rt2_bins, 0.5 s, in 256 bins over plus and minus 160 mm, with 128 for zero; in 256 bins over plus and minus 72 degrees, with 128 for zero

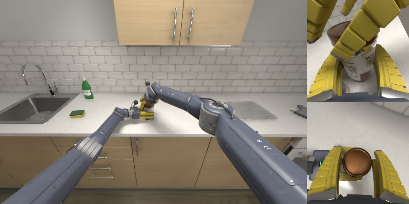R 883 132 137, 66 28 -70, 40 -92 0, 81. L 875 115 58, 50 -85 -18, -86 -50 0, 74. Camera 110 10 599, 85 9 -51, 11 -99 0

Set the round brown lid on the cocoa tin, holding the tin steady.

0 128 128 123 126 133 128 45 128 128 128 128 128 128 106
